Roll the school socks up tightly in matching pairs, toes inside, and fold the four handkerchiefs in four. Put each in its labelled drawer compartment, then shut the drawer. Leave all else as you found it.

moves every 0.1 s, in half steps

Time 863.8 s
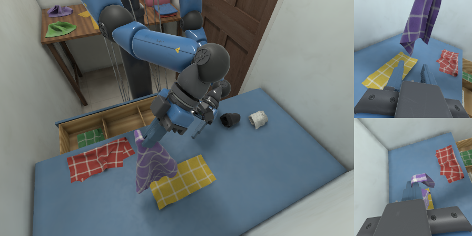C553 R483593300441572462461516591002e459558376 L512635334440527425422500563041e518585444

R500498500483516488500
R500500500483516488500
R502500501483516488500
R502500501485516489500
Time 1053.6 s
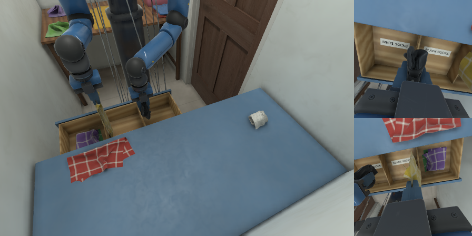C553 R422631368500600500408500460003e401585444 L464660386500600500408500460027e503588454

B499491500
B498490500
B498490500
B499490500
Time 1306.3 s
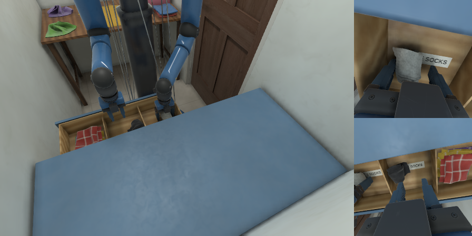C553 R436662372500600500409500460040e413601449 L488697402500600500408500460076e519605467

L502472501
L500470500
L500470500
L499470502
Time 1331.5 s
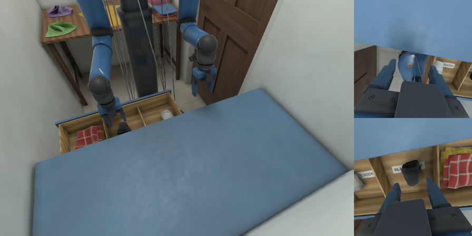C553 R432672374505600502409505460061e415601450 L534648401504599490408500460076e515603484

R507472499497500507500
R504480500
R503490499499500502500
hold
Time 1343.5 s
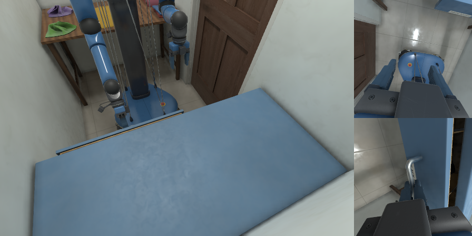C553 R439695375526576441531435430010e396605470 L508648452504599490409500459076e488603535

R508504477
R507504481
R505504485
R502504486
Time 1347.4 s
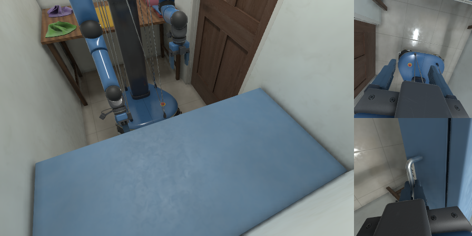C553 R443695365526577441532436430010e401603458 L507648452504599490409500459076e488603535

hold
hold
hold
hold
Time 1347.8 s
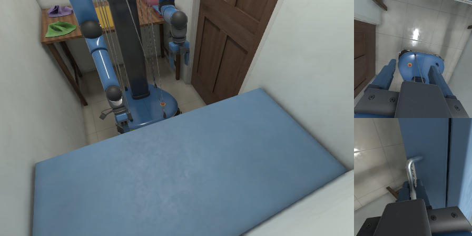C553 R443695365526577441531436430024e401603458 L507648452504599490409500459076e488603535

R499500497
hold
hold
hold
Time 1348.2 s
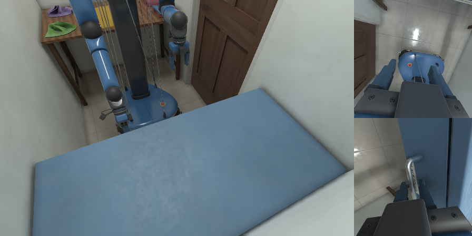C553 R443695364526577441531436430028e401603458 L507648452504599490409500459076e488603535

hold
R498492504
R496484509
R494478517
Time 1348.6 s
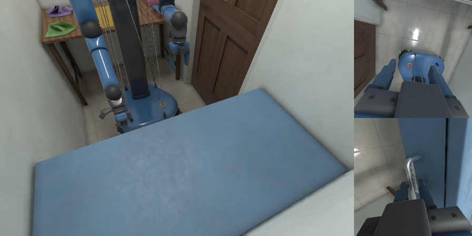C553 R443693365526577441531436430028e400603460 L508648452504599490409500459076e488603535

R493472521498498499500
R490470526
R487470529500500500511
R486472531
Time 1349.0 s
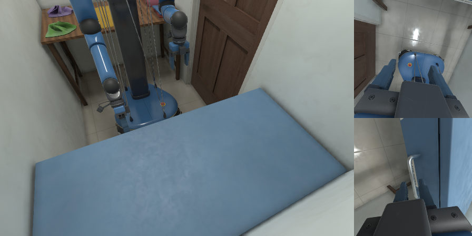C553 R441688370526576441532436430028e396605470 L507648452504599490409500459076e488603535

R488474532500500500521
R487476534
R484478535500500500511
R483478538
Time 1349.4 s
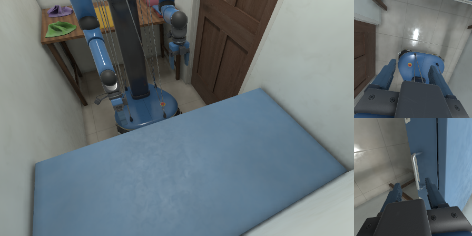C553 R437681379526577441532436430059e391605480 L507648452504599490409500459076e488603535

R483480538500500500509
R482482540
R482484540498500499508
R483488538
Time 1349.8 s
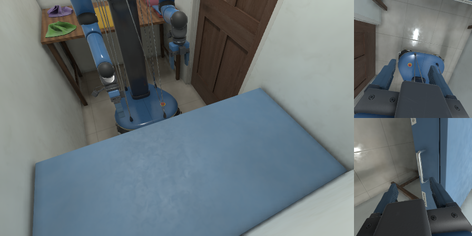C553 R433677388526576441532435430076e386603490 L507648452504599490409500459076e488603535

R484492535500500500504
R488494527
R491496520
R495498511
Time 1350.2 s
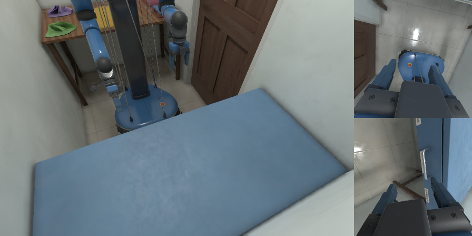C553 R431676394526576441532436430080e383602496 L507648452504599490409500459076e488603535

hold
hold
hold
hold
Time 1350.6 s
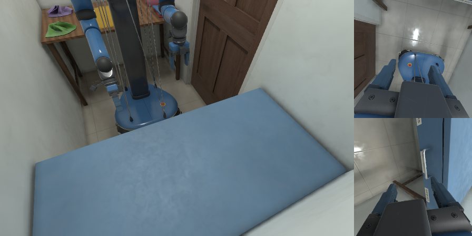C553 R430676394526576441532435430080e383602497 L507648452504599490409500459076e488603535

hold
hold
hold
hold
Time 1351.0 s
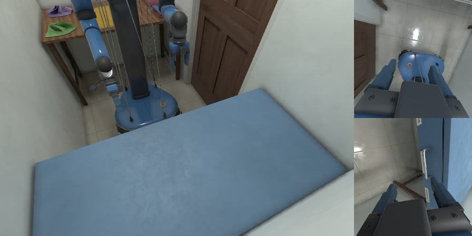C553 R430676394526576441532435430080e383602497 L507648452504599490409500459076e488603535

done
